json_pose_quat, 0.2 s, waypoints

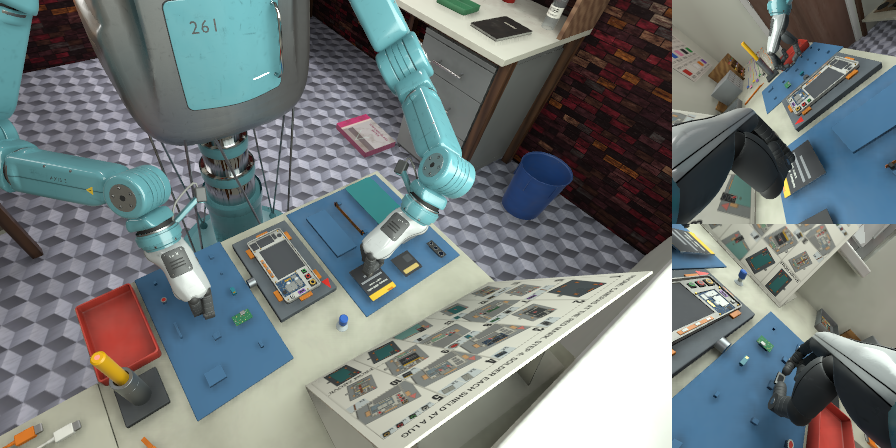R 409 -229 29, 0 0 -100, 100 -3 0, 5, tips 18 32 106, 18 61 108, 6 43 67. L 524 65 51, 0 0 -100, -9 100 0, 0, tips 21 -44 80, 17 -47 124, 6 -44 74. Base. Camera 761 -257 641, -47 42 -77, 58 81 9
{"right": {"position": [0.409, -0.229, 0.029], "rotation": [0.002, 0.717, 0.697, 0.000], "gripper": 0.005, "thumb": [0.018, 0.032, 0.106], "index": [0.018, 0.061, 0.108], "middle": [0.006, 0.043, 0.067]}, "left": {"position": [0.524, 0.065, 0.051], "rotation": [0.000, 0.045, -0.999, 0.002], "gripper": 0.000, "thumb": [0.021, -0.044, 0.080], "index": [0.017, -0.047, 0.124], "middle": [0.006, -0.044, 0.074]}, "base": [0.000, 0.000, 0.000]}

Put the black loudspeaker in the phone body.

{"right": {"position": [0.404, -0.221, 0.037], "gripper": 0.001, "thumb": [0.018, 0.034, 0.105], "index": [0.018, 0.058, 0.106]}, "left": {"position": [0.506, 0.065, 0.051], "index": [0.017, -0.047, 0.125]}}
